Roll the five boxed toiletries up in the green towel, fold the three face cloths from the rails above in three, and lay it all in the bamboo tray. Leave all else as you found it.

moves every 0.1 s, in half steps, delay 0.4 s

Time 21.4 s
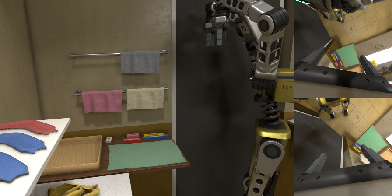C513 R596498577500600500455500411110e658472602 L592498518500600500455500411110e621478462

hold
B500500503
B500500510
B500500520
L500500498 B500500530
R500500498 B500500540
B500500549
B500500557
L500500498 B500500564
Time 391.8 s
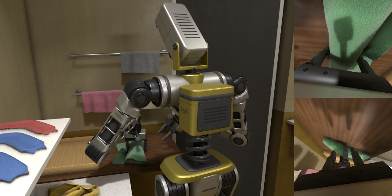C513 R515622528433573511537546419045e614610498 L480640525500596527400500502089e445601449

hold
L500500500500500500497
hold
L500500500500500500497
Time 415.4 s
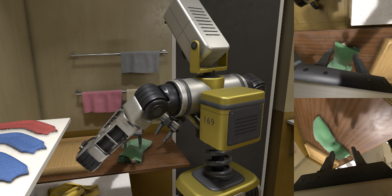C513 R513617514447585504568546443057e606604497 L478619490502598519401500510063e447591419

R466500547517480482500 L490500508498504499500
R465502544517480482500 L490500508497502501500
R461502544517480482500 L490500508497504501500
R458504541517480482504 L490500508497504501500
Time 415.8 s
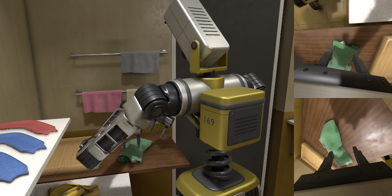C513 R507616525459591508582541460063e596596507 L476619491502598518401500512064e447590420

R454506539517480482500 L489500509
R454506536517482482500 L490500508497502501503
R454508532516482484500 L490500508497504501500
R458508527513484487503 L490500508e491488506
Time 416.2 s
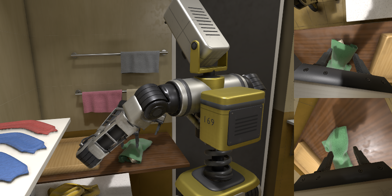C513 R497617536471595514593531480067e581585513 L473619493502599515401500515066e446589422

R468506519511488491500 L494500506500502500500e491488503
R478504514507492493500 L495500504
hold
R496500502
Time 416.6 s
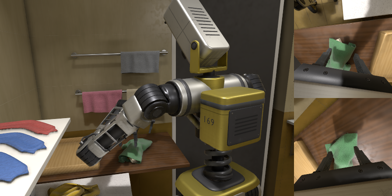C513 R489618542480596521597522494070e570578513 L472619495502599514401500517069e446589424

R500502500
hold
hold
hold
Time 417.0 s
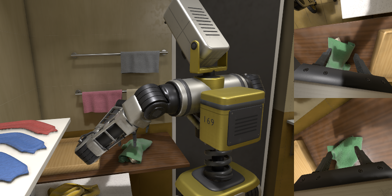C513 R485619545483596524598517500070e563574512 L471619496503599514402500517069e445587424

R509506501501506498496 L496504502497502501497
R518512502499510497488 L489510505497504501491
R527520504498516496500 L484514509497506501500
R533522505498522496492 L481518511496506502493
R539526507498526496500 L477522513494508501500
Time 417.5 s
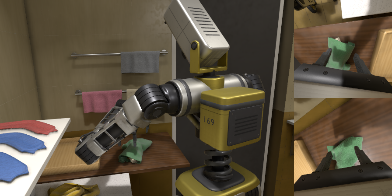C513 R485619545483596524598518500070e563574512 L471619496502599514402500517069e445587424

R542530506496526495493 L475522515494508501495
R537528506496524495500 L478520514496508502500
R533524505498520496497 L481518511497506501500
R527518504498516496500 L484514506497504501500
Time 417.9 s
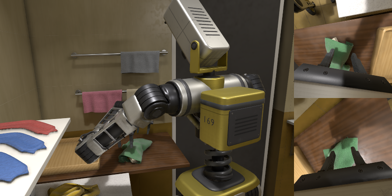C513 R491624546489596525598515486050e567577512 L467623498502599511402500522053e445587426

R518512502498512499500 L489508505497504501500
R509506501498506499500 L495504504
L499502502500500500497
hold
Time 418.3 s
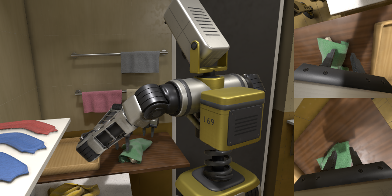C513 R498629547495597524595512471040e569580512 L463627500502600507404500526048e445586427

hold
hold
hold
R500504500 L500502500
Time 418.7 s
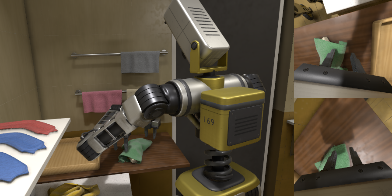C513 R501630547498597523593510466040e570580512 L461628501502600506404500528045e445586428

R500508500 L500506500
R500512500 L500510500
R500512500 L500512500
R500512500 L500512500502500501500
R500512500 L500510500
R500510500 L500510500
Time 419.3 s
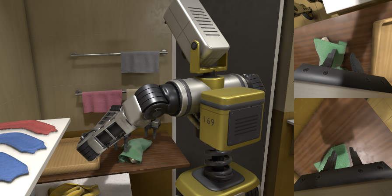C513 R501631547498597523593510466040e570581512 L461629501502600506404500528045e445586428

R500510500 L500512500
R500510500 L500512500
R500512500 L500512500
R498510499 L500512500
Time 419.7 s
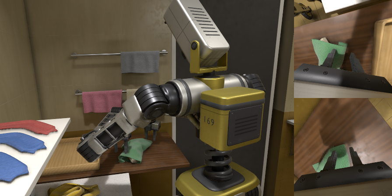C513 R501634547498597523593510466040e570581511 L461631501502600507404500528045e445587427

R498510499 L500512500
R500510500 L500512500
R502512501 L502512501
R500512500 L502512501
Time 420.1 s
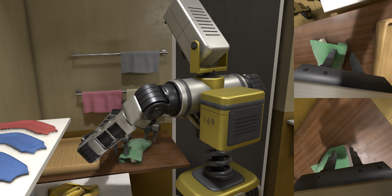C513 R501636547498597523593510466040e570582510 L461634501502600507404500528045e446588427

R500510500 L500512500
R500510500 L500512500
R500510500 L500512500
R500510500 L500512500
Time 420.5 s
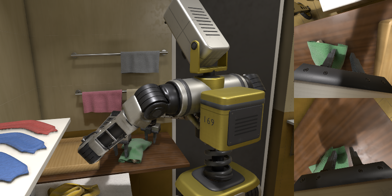C513 R501639547498597523593510466040e570583510 L462636501502600507404500528045e447589427

R500508500 L500512500
R500506500 L500508500
R500504500 L500504500
hold
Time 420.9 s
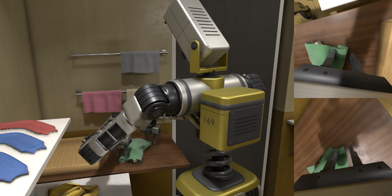C513 R501641547498597523593510466040e569583509 L462639501502600507404500528045e447589426

hold
hold
hold
hold
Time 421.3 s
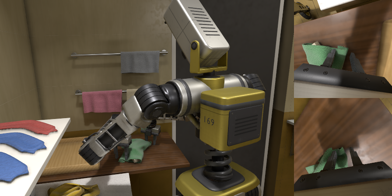C513 R501641547498597523593511466040e569583509 L462640501502600507404500528045e447589426

hold
R497502501500500500490 L503502499498500499489
R494502501500500500480 L506502499498500499478
R492502502 L508502498
R493502503500500500490 L507502497500500500490
R492502502 L507502497500500500490
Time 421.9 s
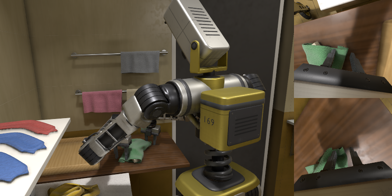C513 R501641547498597523593511466038e569583509 L462640501502600507404500528034e447589426

R493502503500500500495 L507502497500500500493
R493502503500500500495 L508504498500500500493
R493504503 L508504498
hold
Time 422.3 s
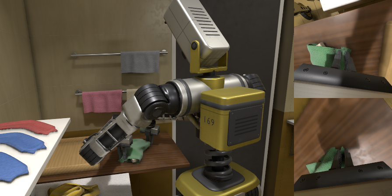C513 R499641548497597523593511466010e568582509 L463640500502600506404500528013e448590426

R497502501
R498502499500500500490
hold
hold
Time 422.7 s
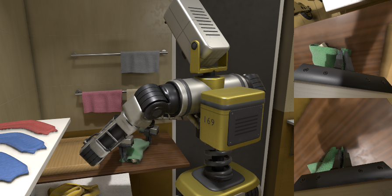C513 R498641548497597523593511466005e566581508 L465640500502600507404500528005e448590426

hold
hold
hold
hold
hold
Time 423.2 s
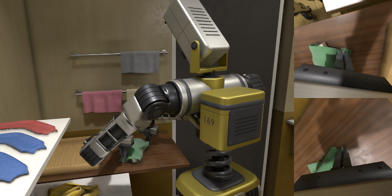C513 R498641548497597524593511466004e566581508 L465640500502600507404500528005e448590426

hold
R505500503498504499500 L501498506499504502500
R510496507497510501500 L503494514501508503500
R518492512497514501500 L504488522502512504500
R523490513497518501500 L505486525502514504500
R528490512497522501500 L507490529502518504500
R532494507496524502500 L508494532502520504500
R537498503496522502500 L509496533502522504500
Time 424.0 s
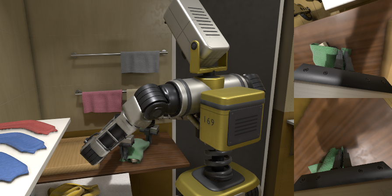C513 R499641549498597522592511461004e566581508 L465639502501600507405499532005e448590427

R540500501496522502500 L509496533502524504500
R540500501496522502500 L511496534502524504500
R540500498497522501500 L512498532501524503500
R540498498497522501500 L514498533501524503500
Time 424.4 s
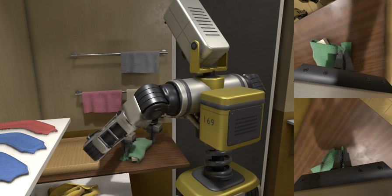C513 R505639551500598520584511447004e570582510 L467638508499600508410496544005e449589433

R539500495498522503500 L511498534502524504500
R538500494498524503500 L511500534502524504500
R536500493496524502500 L509500533502524504500
R530500491496522502500 L509500530501524503500
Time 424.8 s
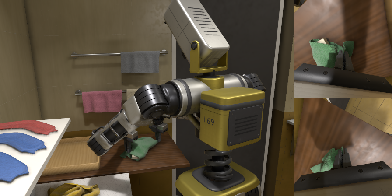C513 R514639551502598518575510434004e578586511 L469637515498600509420493559005e451588440

R527502489496522502500 L506498531502524501500
R525500488496522502500 L504500529503524502500
R522500486496522502500 L504500529504524505500
R520500482498522503500 L504502529502524504500
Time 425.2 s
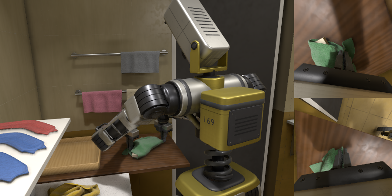C513 R522639550502599515562511423004e585589511 L471637522497599510432491573005e454586446

R520502477499522502500 L503502528502524504500
R521502473497522501500 L504504527502522504500
R519502469496522502500 L503502528504522505500
R518504466498524503500 L501502527504524505500
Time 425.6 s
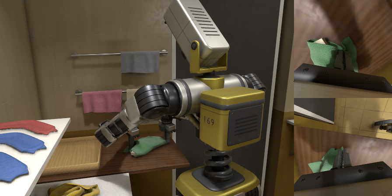C513 R527639546502599513547510412004e591593509 L472637529497599513448488585005e457583452

R518504466498522503500 L501504527502524504500
R514504466496520502500 L500504524502522504500
R511502469497518501500 L498504521502518504500
R507502476499514502500 L500504514502514504500
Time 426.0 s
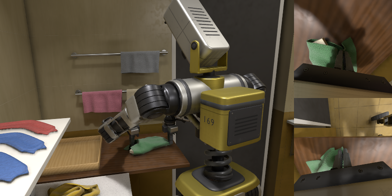C513 R531639541502599511534509406004e594596507 L473638534497599515462485591005e459582455

R504502483499508502500 L500502510502510501500
L499502504
R501500498498502499500
hold
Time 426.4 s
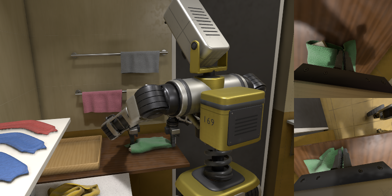C513 R534640534502600509520508402004e598600502 L473638539496599516477483596005e461580459

hold
hold
hold
hold
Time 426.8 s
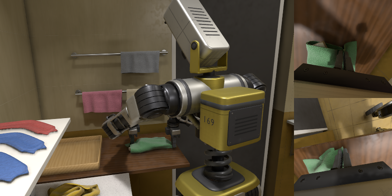C513 R534640532502600508517508402004e598601501 L473639540497599517480483596005e462580460

hold
hold
hold
hold
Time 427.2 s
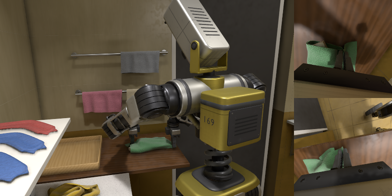C513 R534640532502600508517507402004e598601501 L473639540497599517480483596005e462580460

hold
hold
hold
hold
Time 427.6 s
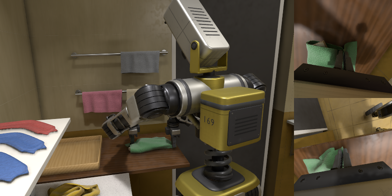C513 R534640532502600508517507402004e598601501 L473639540497599517479483596005e462580460

hold
hold
hold
hold
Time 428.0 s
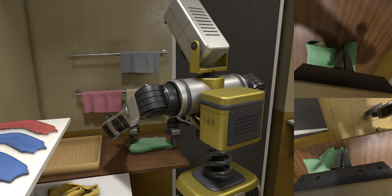C513 R534640532502600508517508402004e598601501 L473639540497599517479483596005e462580460

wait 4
R501500498502500501518 L500500500500500500517
hold
R500502500
hold
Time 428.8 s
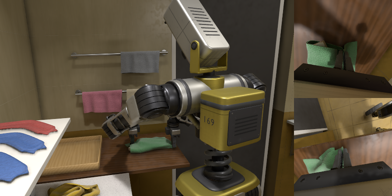C513 R534640532502600508517508402004e598601501 L473639540497599517479483596005e462580460

hold
hold
hold
hold
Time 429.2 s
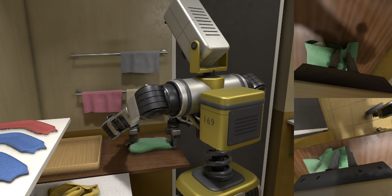C513 R534640532502600509517508402022e599601501 L473639540497599517479483596022e462580460

hold
hold
hold
hold
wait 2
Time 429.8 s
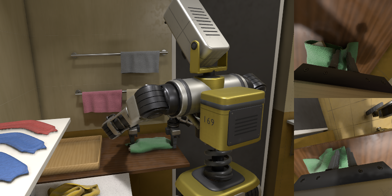C513 R534640532502600509517508402022e599601501 L473639540497599517479483596022e462580460

hold
hold
hold
hold
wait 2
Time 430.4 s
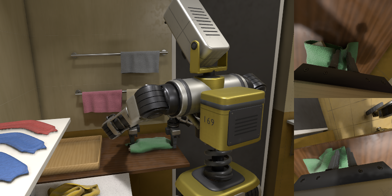C513 R534640532502600509517508402022e599601501 L473639540497599517479483596022e462580460

hold
hold
hold
hold
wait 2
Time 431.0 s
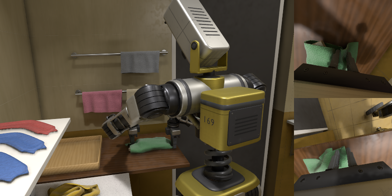C513 R534640532502600509517508402022e599601501 L473639540497599517479483596022e462580460

hold
hold
hold
hold
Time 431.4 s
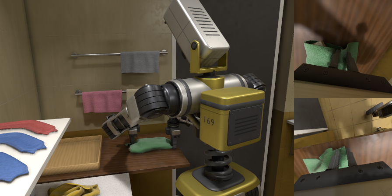C513 R534640532502600509517508402022e599601501 L473639540497599517479483596022e462580460

hold
hold
hold
hold
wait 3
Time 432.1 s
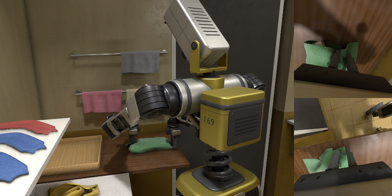C513 R534640532502600509517508402022e599601501 L473639540497599517479483596022e462580460

hold
hold
hold
hold
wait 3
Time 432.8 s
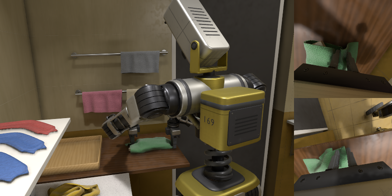C513 R534640532502600509517508402022e599601501 L473639540497599517479483596022e462580460

hold
hold
hold
hold
hold
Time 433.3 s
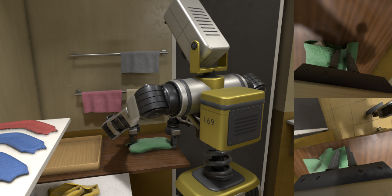C513 R534640532502600509517508402022e599601501 L473639540497599517479483596022e462580460

hold
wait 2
L502500501500500500503
R500490500500500500503 L502492501
R500476500500500500506 L499478502500500500505
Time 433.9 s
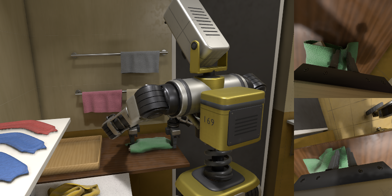C513 R534640532502600509517508402022e599601501 L473639540497599517479483596022e462580460

R500464500 L497464501
R500456500 L500456500
R497456505503500499500 L502456501502500501500
R492462512508500503500 L502464504506502502500
